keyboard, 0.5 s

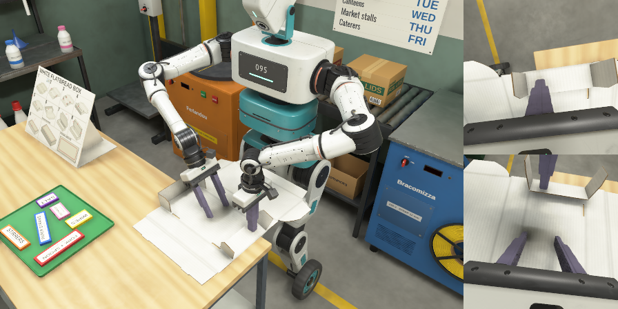R -63 945 974, 37 86 -36, -69 0 -73, 65. L 51 935 880, 1 100 -1, -68 0 -73, 0. Base. Camera 1784, -1 59 80, 100 2 0

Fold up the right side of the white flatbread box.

L> d22 r28 s21
